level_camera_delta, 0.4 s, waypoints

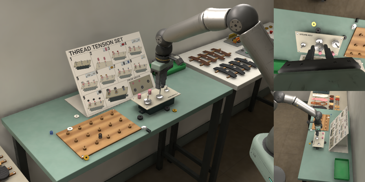R 137 713 1291, 0 100 0, -60 0 -80, 32. Base. Camera 1685, 2 50 86, 100 -4 0

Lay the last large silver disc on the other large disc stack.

R499506500500500500496 B500500500
